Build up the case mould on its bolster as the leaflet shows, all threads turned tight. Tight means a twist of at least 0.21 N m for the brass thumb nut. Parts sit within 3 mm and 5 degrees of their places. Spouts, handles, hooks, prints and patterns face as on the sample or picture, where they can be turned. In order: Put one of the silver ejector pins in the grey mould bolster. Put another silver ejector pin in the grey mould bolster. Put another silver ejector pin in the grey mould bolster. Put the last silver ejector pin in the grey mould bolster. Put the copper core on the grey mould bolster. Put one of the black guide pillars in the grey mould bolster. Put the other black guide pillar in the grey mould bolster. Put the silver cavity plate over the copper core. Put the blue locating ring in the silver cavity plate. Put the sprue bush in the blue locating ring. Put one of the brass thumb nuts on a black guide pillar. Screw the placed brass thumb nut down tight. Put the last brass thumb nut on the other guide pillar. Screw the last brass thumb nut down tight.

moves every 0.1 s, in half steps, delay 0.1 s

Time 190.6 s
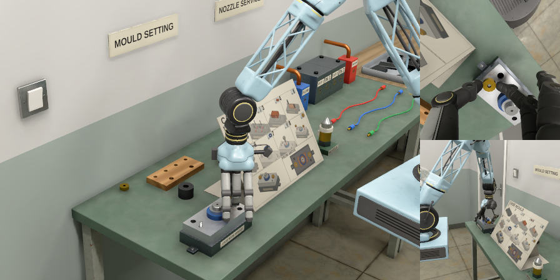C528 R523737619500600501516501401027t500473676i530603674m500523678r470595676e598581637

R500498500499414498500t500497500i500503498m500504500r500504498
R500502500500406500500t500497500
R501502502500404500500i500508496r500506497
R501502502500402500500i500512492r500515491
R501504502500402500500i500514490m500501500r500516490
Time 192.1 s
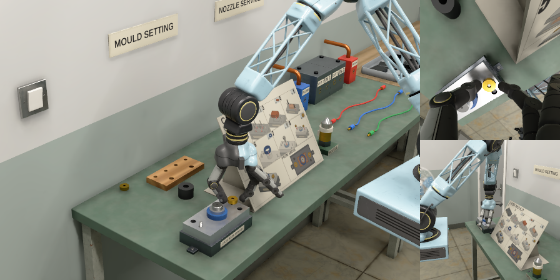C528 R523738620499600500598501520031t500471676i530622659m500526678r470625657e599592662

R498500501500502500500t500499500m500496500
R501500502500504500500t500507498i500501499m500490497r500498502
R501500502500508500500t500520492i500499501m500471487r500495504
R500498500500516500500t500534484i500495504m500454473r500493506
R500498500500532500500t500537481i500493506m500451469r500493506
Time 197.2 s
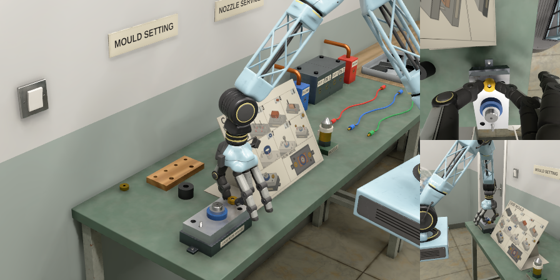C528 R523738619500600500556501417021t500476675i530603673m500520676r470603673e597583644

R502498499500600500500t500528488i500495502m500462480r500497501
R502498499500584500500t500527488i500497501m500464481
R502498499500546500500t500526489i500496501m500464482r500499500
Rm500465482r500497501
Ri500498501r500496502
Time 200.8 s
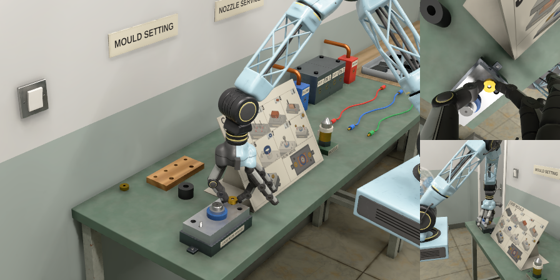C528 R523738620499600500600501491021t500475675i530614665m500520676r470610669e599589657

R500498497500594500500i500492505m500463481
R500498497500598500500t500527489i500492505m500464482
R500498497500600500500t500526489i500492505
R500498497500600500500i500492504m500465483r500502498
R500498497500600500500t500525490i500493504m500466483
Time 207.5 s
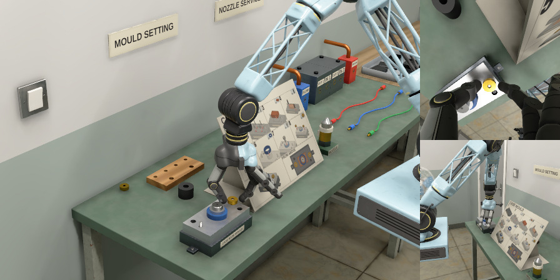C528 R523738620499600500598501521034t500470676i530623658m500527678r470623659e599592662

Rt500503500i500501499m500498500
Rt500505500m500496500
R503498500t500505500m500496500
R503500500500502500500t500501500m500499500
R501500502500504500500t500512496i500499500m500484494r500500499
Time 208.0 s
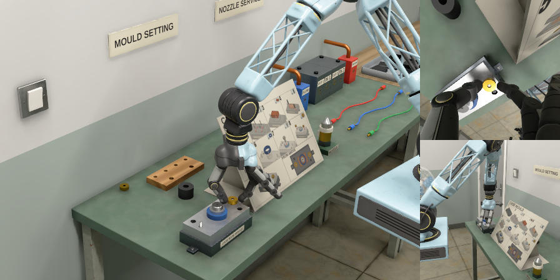C528 R523738620499600500598501520029t500472676i530623659m500524678r470622659e599591662

R500500500500506500500t500525490i500496503m500466484r500497502
R502500499500514500500t500534484i500493505m500456475r500494505
R502498499500532500500t500530486i500494505m500460478r500494505
R502498499500552500500t500530486i500496503m500460479r500495504
R503498500500574500500t500528488i500498502m500463481r500496503
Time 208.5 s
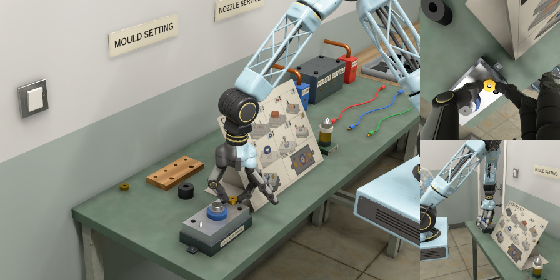C528 R523738620499600500600501495021t500475675i530611668m500520676r470613667e599590658

R503498500500588500500i500498501m500464482r500496503
R502498499500596500500t500526489m500465483
R502498499500600500500i500497502m500466483r500498501
R503498497500600500500t500525490i500495503m500467484
R502498499500600500500
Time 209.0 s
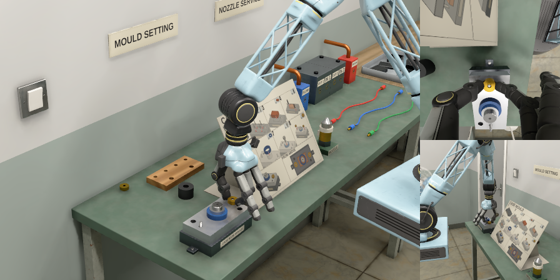C528 R523738619500600501559501419021t500475675i530607671m500520676r470608670e598584644

R502498499500600500500t500524490i500498501r500497502
R502498499500590500500i500498501m500468485r500495503
R502498499500554500500i500498501
Rt500523491i500497501m500469486r500498501
Ri500497501r500498501
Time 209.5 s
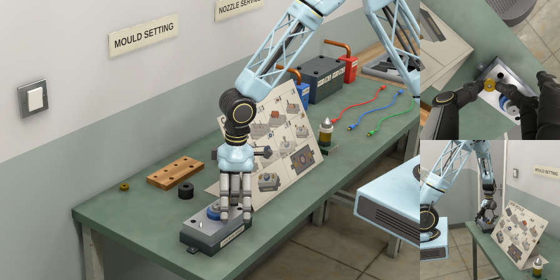C528 R523738619500600501501501400021t500476675i530602673m500520676r470603673e597581636

Rt500522491i500497501
Rt500516494i500498501m500478491
R503498497500496500500t500505499i500501500m500493498r500501500
R503498497500492500500t500499500m500500501
R502494499500482500500m500501500
R503492500500466500500t500500499r500500499
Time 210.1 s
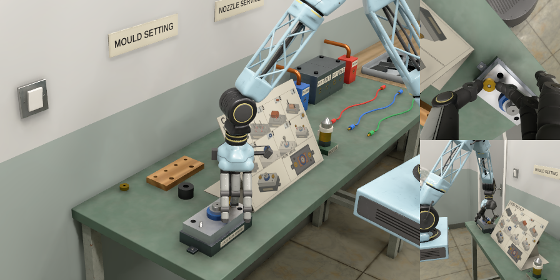C528 R523738619500600501508501400026t500473676i530601674m500522678r470604673e597581637

R503494500500438500500t500500499m500501499r500502499
R501500502500414500500t500498499m500502499r500504498
R498502501500404500500t500498500r500504497
R501502502500402500500t500498500m500502500
R501502502500402500500i500510494m500503501r500507495
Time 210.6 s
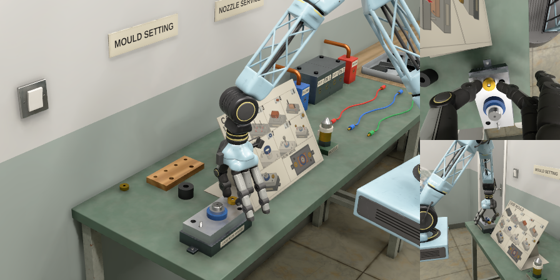C528 R523737619499600501575501433029t500471675i530601674m500524676r470605672e599584647

R500504503499402498500i500514491m500503501r500513491
R498504501499404498500t500499501i500513491r500512491
R498502501500404500500i500510493r500508494
R501502502500418500500i500509493m500501501r500506495
R501502502500456500500i500507494m500501501r500506495
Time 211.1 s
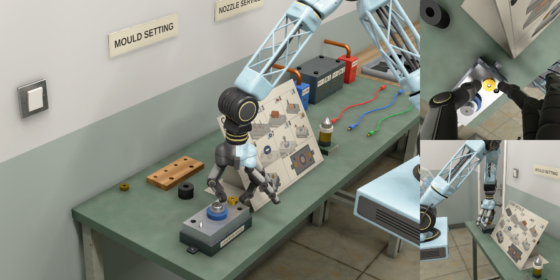C528 R523738620500600500599500515034t500470676i530619662m500527678r470619662e599592662

Ri500504496r500505496
Ri500505496m500501500r500504497
Ri500503497
R500500500t500503500i500506495m500497500
Rt500505500m500495500
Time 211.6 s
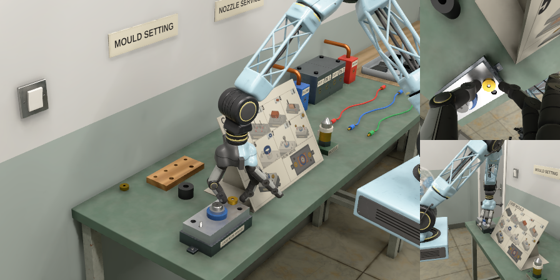C528 R523738620500600500598500520034t500470676i530619662m500527678r470624658e599592663

Rt500505500m500495500
R500500500500502500500t500507498i500502498m500490497r500499500
R500500500500504500500t500519493i500498502m500473488r500497503
R501500502500506500500t500521491i500493506m500470486r500493506
R503500500500516500500t500523491i500491507m500468486r500492506
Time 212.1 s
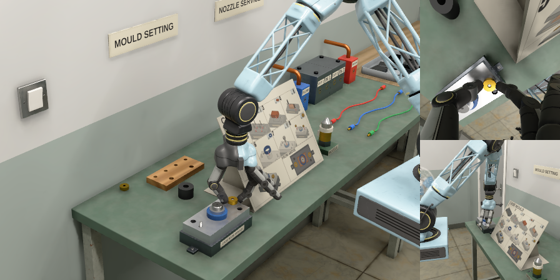C528 R523738620500600500598500517023t500475675i530620661m500521677r470620662e599592662

R502498499500534500500t500524490i500490507m500467484r500491507
R502498499500554500500i500492505m500468485r500493505
R502498499500576500500t500522491i500492505m500470486r500493504
R502498499500590500500t500521492i500492505m500472487r500496503
R502498499500596500500i500492505m500472488r500495503
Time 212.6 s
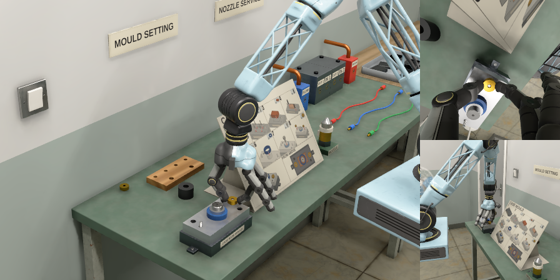C528 R523738620500600500592500461022t500475675i530606671m500520677r470608670e598587653

R503498497500598500500t500520492i500493504m500473488r500495503
R500498497500600500500r500499500
R500498497500600500500t500520493i500496502
R502500499500600500500m500474489
R502498499500586500500i500498501
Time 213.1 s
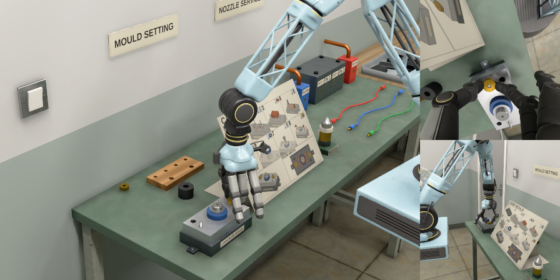C528 R523738619500600500523500403022t500475675i530599675m500520677r470601675e597582640

R502498499500550500500i500498501e498490467
Rt500518493m500476489
Rt500517494m500477491
Rt500516494i500499500m500478491
Rt500510497m500486495r500504497
R503500497500496500500t500502499m500496499r500501499
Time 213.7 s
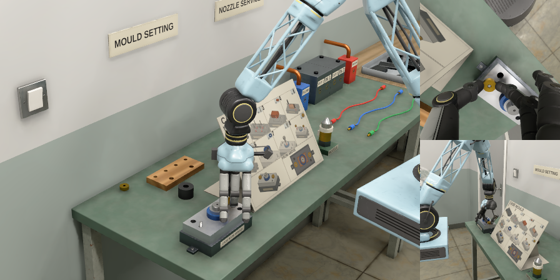C528 R523738619500600500501500400022t500475675i530596676m500520677r470601675e597581636

R503498497500490500500t500499500i500501500m500501500r500501500
R502494499500480500500
R502492499500462500500m500501500
R502494499500434500500t500500499
R500500500500412500500t500497500i500505497m500504500r500505497
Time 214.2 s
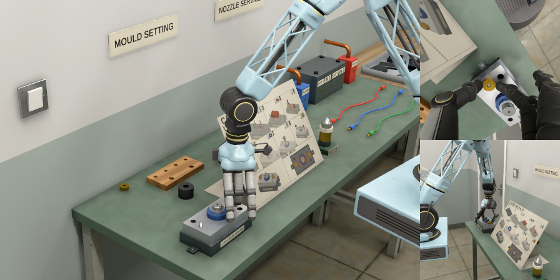C528 R523737619500600501531501405027t500472676i530597676m500522678r470601674e598581639

R501502502500404500500
R501502502500402500500t500497500
R501502502500402500500t500499500i500511494m500502500r500509494
R500504503500402500500i500516490m500502500r500514490
R498504501500404500500i500514491r500510493
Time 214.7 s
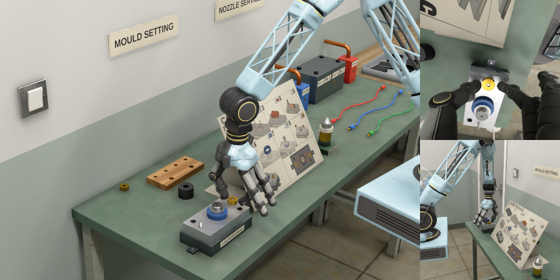C528 R523738619499600500594501467034t500470676i530611668m500527678r470612667e599587653

R498502501500404500500i500509493r500507494
R500502500500422500500i500506495r500506495
R501502502500460500500i500505496r500507494
Ri500505496r500506495
Ri500505496
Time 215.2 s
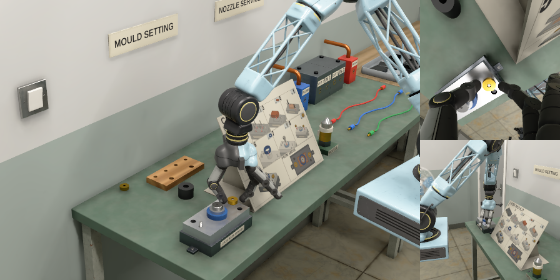C528 R523738620499600500598501521035t500470676i530621660m500527678r470623659e599592662

Ri500503497
Rt500503500m500498500
Rt500505500m500496500
R498500501
R498500501500502500500t500499500m500496500
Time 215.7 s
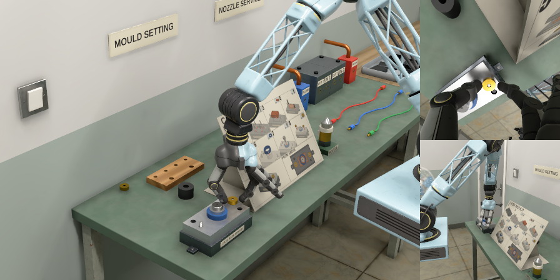C528 R523738620499600500598501520029t500472676i530624657m500524678r470624657e599592662

R500500500500504500500t500508497i500498502m500489496r500499501
R502500499500508500500t500522491i500493506m500468485r500496503
R502500499500518500500t500536482m500452470r500493506
R502498499500534500500t500538480i500492506m500449466r500492506
R502498499500556500500t500538480i500492506m500449467r500492506
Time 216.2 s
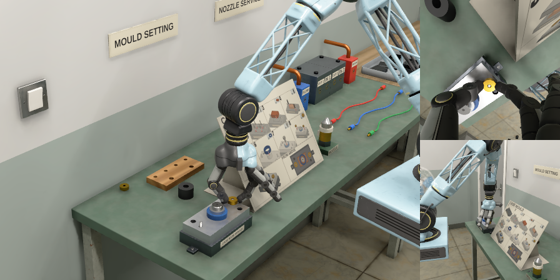C528 R523738620499600500600501505021t500476674i530617663m500520676r470618663e599591660

R502498499500578500500t500537481i500492506m500450468r500492506
R502498499500592500500t500536482i500492505m500451469r500492505
R502498499500596500500t500535483i500492505m500452470r500492505
R502498499500598500500i500492505r500492505
R502498499500600500500t500534483i500492505m500453471r500492505
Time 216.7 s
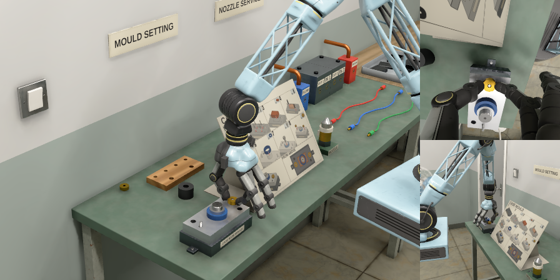C528 R523738619499600501571501429020t500476674i530605671m500520676r470606671e598585647

R502498499499600498500t500534484i500493504m500453472r500492504
R502498499499600498500t500533484i500496502m500454472
R502500499500584500500t500532485m500455473r500496502
R500500497500546500500t500530486i500498500m500456474r500496502
Rt500526488m500460478
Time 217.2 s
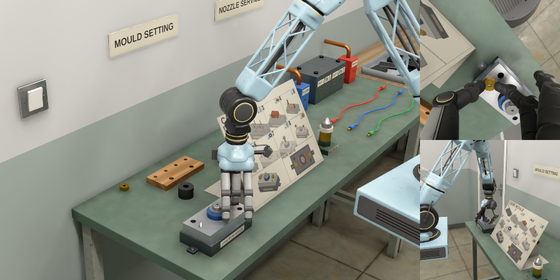C528 R522737619499600501502501400007t500484672i530598675m500514674r470597676e597581636

R503510503t500517493i500497501m500471484r500497501
Rt500512496i500496502m500478490r500497501
R500500500500500500500t500506498i500496502m500485494
Ri500498501
Rt500507498r500501500
